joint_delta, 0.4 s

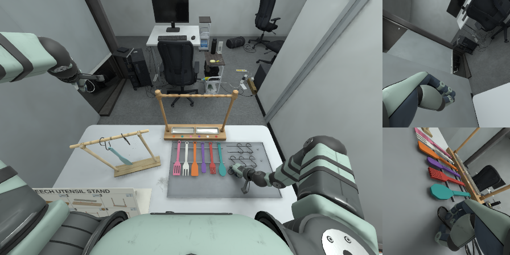R joints 80 40 6 102 -40 25 -89, 344 -261 2, -1 1 -100, 84 55 0, 7, tips 14 26 90, 15 53 91, 6 37 62, -8 34 56. L joints 153 25 5 94 44 -3 -19, 562 453 464, 2 31 -95, -87 -47 -17, 0, tips 12 -35 104, 20 -41 105, 5 -41 105, -9 -34 51. Torso joints 835. Base. Head 0 55. Camera 125 0 808, 57 0 -82, 0 -100 0

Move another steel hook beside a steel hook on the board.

R500500499500503499501495t500504500i500496501m500500500r500500500 L499499500498500499500500t500498499i500501500m500501499r500500500 B500500500
